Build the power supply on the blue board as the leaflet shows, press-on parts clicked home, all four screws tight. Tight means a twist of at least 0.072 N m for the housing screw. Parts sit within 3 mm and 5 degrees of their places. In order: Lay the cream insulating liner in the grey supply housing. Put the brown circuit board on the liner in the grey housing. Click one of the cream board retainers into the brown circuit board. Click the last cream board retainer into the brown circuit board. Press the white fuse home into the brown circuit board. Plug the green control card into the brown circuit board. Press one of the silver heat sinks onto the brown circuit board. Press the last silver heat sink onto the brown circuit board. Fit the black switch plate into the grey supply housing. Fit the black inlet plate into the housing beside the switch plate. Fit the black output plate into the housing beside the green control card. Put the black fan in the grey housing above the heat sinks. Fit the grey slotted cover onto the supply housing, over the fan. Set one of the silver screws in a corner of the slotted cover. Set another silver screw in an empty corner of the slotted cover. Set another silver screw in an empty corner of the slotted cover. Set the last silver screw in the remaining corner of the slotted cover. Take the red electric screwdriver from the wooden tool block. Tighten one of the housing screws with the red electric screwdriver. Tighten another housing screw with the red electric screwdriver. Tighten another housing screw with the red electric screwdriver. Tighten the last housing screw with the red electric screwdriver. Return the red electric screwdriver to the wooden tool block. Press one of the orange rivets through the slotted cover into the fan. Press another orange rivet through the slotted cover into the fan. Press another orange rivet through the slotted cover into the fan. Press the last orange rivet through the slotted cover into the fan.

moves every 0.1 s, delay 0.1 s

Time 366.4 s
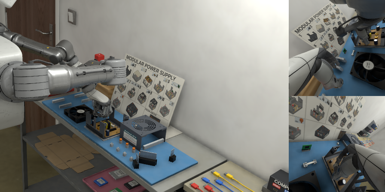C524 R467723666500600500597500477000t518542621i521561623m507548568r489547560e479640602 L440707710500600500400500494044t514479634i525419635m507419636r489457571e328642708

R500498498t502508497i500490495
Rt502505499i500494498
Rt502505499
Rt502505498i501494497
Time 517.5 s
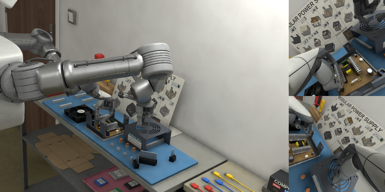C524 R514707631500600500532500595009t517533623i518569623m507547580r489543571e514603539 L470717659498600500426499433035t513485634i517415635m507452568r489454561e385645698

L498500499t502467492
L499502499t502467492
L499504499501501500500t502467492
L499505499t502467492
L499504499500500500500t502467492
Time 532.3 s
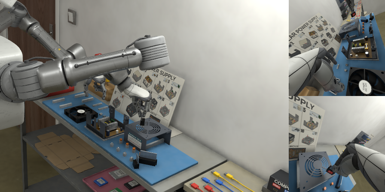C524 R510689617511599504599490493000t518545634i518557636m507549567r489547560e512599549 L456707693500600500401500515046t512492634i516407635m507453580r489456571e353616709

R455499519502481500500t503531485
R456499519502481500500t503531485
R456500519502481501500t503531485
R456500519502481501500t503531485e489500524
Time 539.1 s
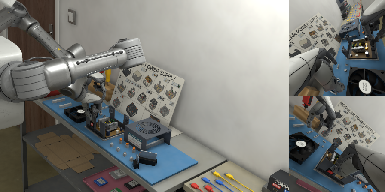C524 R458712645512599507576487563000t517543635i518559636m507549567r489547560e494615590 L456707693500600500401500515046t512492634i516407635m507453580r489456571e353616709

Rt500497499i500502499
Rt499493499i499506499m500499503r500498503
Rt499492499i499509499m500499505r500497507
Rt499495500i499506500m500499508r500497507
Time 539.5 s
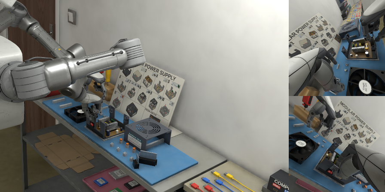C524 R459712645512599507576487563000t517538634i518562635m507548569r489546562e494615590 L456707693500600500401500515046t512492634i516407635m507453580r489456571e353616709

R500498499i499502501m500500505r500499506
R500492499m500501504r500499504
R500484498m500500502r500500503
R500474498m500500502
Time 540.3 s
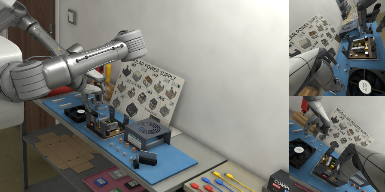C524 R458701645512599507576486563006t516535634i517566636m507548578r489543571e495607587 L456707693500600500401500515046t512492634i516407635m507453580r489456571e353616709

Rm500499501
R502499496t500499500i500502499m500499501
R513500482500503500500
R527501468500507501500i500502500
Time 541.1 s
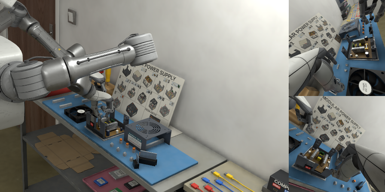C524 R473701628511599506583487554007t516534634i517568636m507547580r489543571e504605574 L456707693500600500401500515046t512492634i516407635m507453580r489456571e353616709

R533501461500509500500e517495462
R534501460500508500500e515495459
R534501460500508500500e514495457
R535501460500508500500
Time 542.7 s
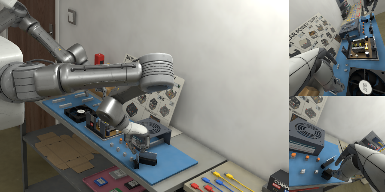C524 R511712582512599503596488524007t516534634i517568636m507547580r489543571e515606521 L456707693500600500401500515046t512492634i516407635m507453580r489456571e353616709

hold
hold
hold
hold
R498499500
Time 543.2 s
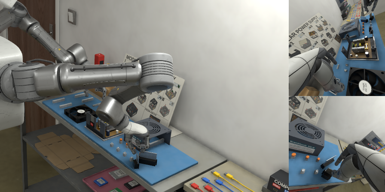C524 R511712582512599503596488524007t516534634i517568636m507547580r489543571e515606521 L456707693500600500401500515046t512492634i516407635m507453580r489456571e353616709

hold
hold
R499499500
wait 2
R499507499500499500500
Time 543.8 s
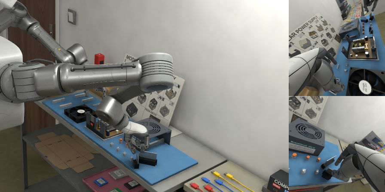C524 R511712582512599503596488524007t516534634i517568636m507547580r489543571e515606522 L456707693500600500401500515046t512492634i516407635m507453580r489456571e353616709

R500515499500498500500
R500517499500498500500
R500514499
R499508500
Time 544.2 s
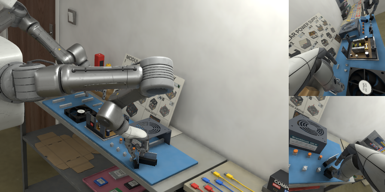C524 R511717582512599503596488526007t516534634i517568636m507547580r489543571e516609523 L456707693500600500401500515046t512492634i516407635m507453580r489456571e353616709

hold
hold
hold
R499499499t500502500i500496500
Rt500504500i500495500
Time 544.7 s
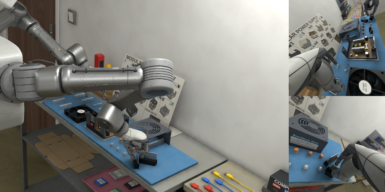C524 R511719582512599503596488526007t516534634i517568636m507547580r489543571e516611524 L456707693500600500401500515046t512492634i516407635m507453580r489456571e353616709

Ri501494500
Rt501504501i501494500
Ri501494500
Rt501504500i501494500
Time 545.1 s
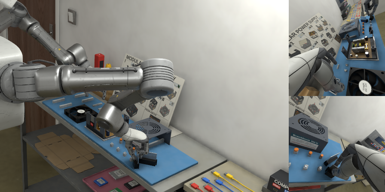C524 R511719582512599503596488526000t516538635i518561636m507547580r489543571e516611524 L456707693500600500401500515046t512492634i516407635m507453580r489456571e353616709

Rt501506500i500495500
Rt501506500
Rt501505498i501493498
Rt501516494i503481493m500500498r500500498
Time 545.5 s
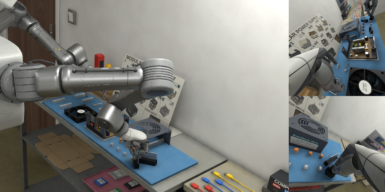C524 R511719582512599503596488526000t517542635i518558636m507547580r489543571e516611524 L456707693500600500401500515046t512492634i516407635m507453580r489456571e353616709

Rt503526488i506471486m500500496r500500497
Rt503530485i506469483r500500497
R499497499t504533485i506469484m500500497r500500497
R499494499t503532485m500500497r500500497
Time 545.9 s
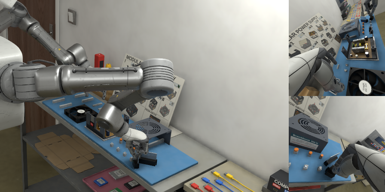C524 R511719582512599503596488526000t517543634i518554635m507547576r489543568e516611524 L456707693500600500401500515046t512492634i516407635m507453580r489456571e353616709

R499489500t503531485i506469483m500500497r500500497
R499484500t504532485m500500497r500501497
R498482500500501500500t504532485m500500497r500501497
R497483501500503500500t504532485m500500497r500501497
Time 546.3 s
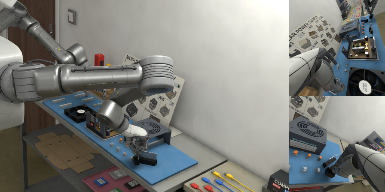C524 R511714582512599503596488526000t517543634i518554635m507547573r489544564e516608522 L456707693500600500401500515046t512492634i516407635m507453580r489456571e353616709

R495486505500507500500t503532485m500500497r500501497
R491489510499514500500t503532485m500501497
R488491513499518500500t503532485r500501499e500503536
R487493515499520500500t503532485r500502499e498506541
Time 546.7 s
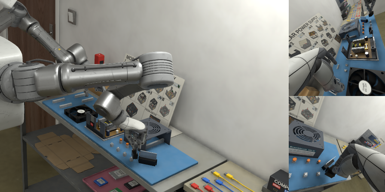C524 R509708585512599501599488512000t517543634i518554635m507548569r489545561e516606526 L456707692500600500401500515046t512492634i516407635m507453580r489456571e353616709

R487494514499520500500t503532485m500501499e498506537
R488495513499519501500t503532485
R489495512499518500500t503532485
R489495512499517500500t503532485
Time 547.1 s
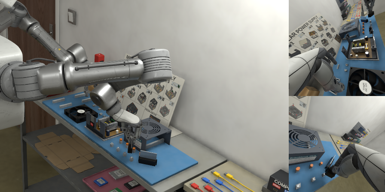C524 R504706591511599497598489484000t517543634i518554635m507549568r489547560e515608540 L456707693500600500401500515046t512492634i516407635m507453580r489456571e353616709

R488495512499517500500t503532485
R488494512499517501500t503532485
R488495512499517501500t503532485e494505523
R489495511499517500500t503532485e492498525
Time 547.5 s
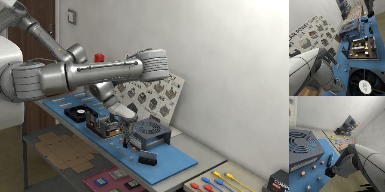C524 R500704596509599493591489461000t517543634i518554635m507549568r489547560e514611551 L456707693500600500401500515046t512492634i516407635m507453580r489456571e353616709

R489495511500517500500t503532485i506470484e489493527
R489494512500517500500t503532485e489491525
R489495512499517501500t503532485e487492526
R490494511499518501500t503532485e487493524
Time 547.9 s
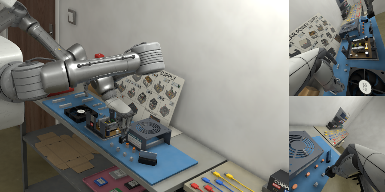C524 R495702601507599491579489439000t517543634i518554635m507549568r489547560e510609562 L456707693500600500401500515046t512492634i516407635m507453580r489456571e353616709

R490494511500518500500t503532485e489497520
R490495511500517500500t503532485e490499518
R492496508500513501500t503532485e493498512
R496497503500507501500t503532485
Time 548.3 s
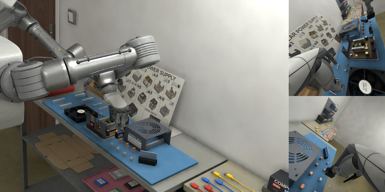C524 R491700607504599488561488422000t517543634i518554635m507549568r489547560e506607570 L456707693500600500401500515046t512492634i516407635m507453580r489456571e353616709

Rt503532485
Rt503532485
Rt503532485
Rt503532485
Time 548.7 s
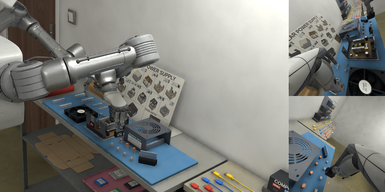C524 R491700607503599488558489419000t517543634i518554635m507549568r489547560e505606572 L456707693500600500401500515046t512492634i516407635m507453580r489456571e353616709

Rt503532485
R500500498t503532485
Rt503532485
Rt503532485
Rt503532485
Rt503532485
R499499500500501500500t503532485
R496497504500507500500t503532485
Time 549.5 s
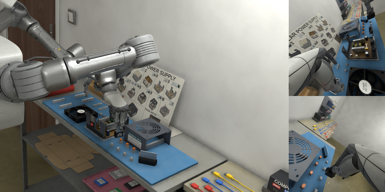C524 R491700607503599488558489420000t517543634i518554635m507549568r489547560e505606572 L456707693500600500401500515046t512492634i516407635m507453580r489456571e353616709

R492496508500513500500t503532485e493501512
R490495510500517501500t503532485e490497515
R489494511500518501500t503532485
R489494511500517501500t503532485
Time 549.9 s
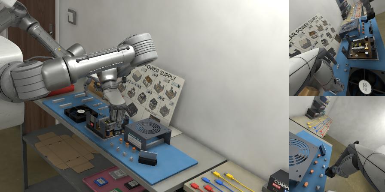C524 R488699610501599487545488411000t517543634i518554635m507549568r489547560e503606575 L456707693500600500401500515046t512492634i516407635m507453580r489456571e353616709

R490495511500517501500t503532485
R490495510500517501500t503532485
R490495510500517501500t503532485
R490495510500517501500t503532485
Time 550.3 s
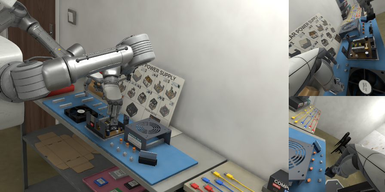C524 R484697616497599487521488403000t517543634i518554635m507549568r489547560e501608578 L456707693500600500401500515046t512492634i516407635m507453580r489456571e353616709

R490495510500518501500t503532485
R489495510501518500500t503532484
R489494510501517500500t503532484
R490494510501517501500t503532484
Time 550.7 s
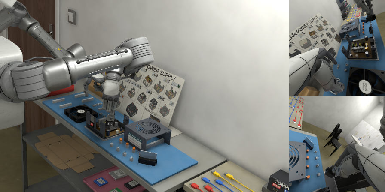C524 R479695621493599489496488401000t517543634i518554635m507549568r489547560e501611580 L456707693500600500401500515046t512492634i516407635m507453580r489456571e353616709

R490495510500517501500t503532485
R490495510500517501500t503532485
R490495510501517501500t503532485
R490495510501518501500t503532485
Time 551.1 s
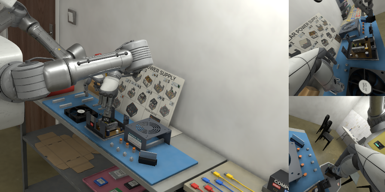C524 R475693626490599491472488405000t517543634i518554635m507549568r489547560e501614581 L456707693500600500401500515046t512492634i516407635m507453580r489456571e353616709

R490495510501518501500t503532485
R489495509501517501500t503532485e500504501
R489494509501517501500t503532485e500502501
R489494510501518501500t503532484
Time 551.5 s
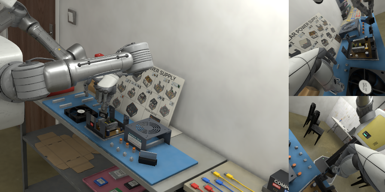C524 R471691631487599494449488415000t517543634i518554635m507549568r489547560e501616580 L456707693500600500401500515046t512492634i516407635m507453580r489456571e353616709

R490496510501517501500t503532484
R492501507500514501500t503532484
R494506505500511501500t503532485
R496514502501506501500t503532485
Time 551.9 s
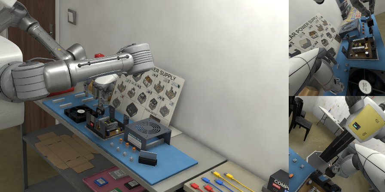C524 R467690636486599497430488430000t517543634i518555635m507549568r489547560e502617579 L456707693500600500401500515046t512492634i516407635m507453580r489456571e353616709

R498518500t503532485
R500513499501501500500t503532485
Rt503532484
Rt503532484
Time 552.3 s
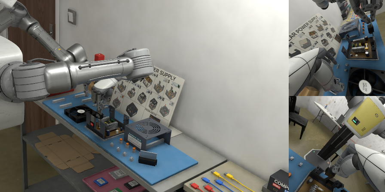C524 R466696637485599499426488434000t517543634i518554635m507549568r489547560e502621579 L456707693500600500401500515046t512492634i516407635m507453580r489456571e353616709

Rt503532484
Rt503532484
Rt502532485
Rt502532485
R498499497501503499500t502532485
R497499496501506498500t502532484
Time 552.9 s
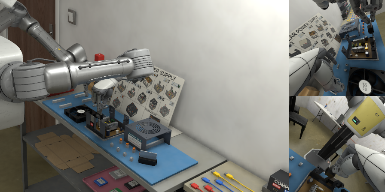C524 R466696637485599499426488434000t517543634i518555635m507549568r489547560e502621579 L456707693500600500401500515046t512492634i516407635m507453580r489456571e353616709

R498499496501505498500t502532484
Rt502532484
Rt502532484
R500499499t502532484
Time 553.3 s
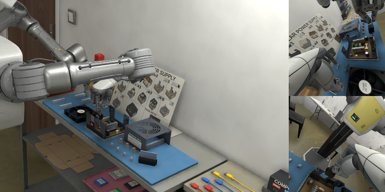C524 R465696636487599501422491438000t517543634i518555635m507549568r489547560e504620577 L456707693500600500401500515046t512492634i516407635m507453580r489456571e353616709

Rt502532484
R500499499t502532484
Rt502532484
R500500499t502532484
Rt502532484
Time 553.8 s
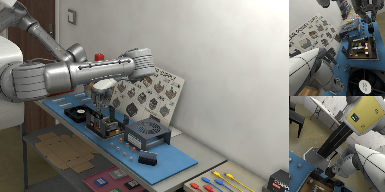C524 R466696637487599501422490438000t517543634i518555635m507549568r489547560e504620577 L456707693500600500401500515046t512492634i516407635m507453580r489456571e353616709

Rt502532484
Rt502532484
Rt502532484
R500501498t502532484
R500503498500501500500t502532484
R500503498t502532484
R501502498t502532484
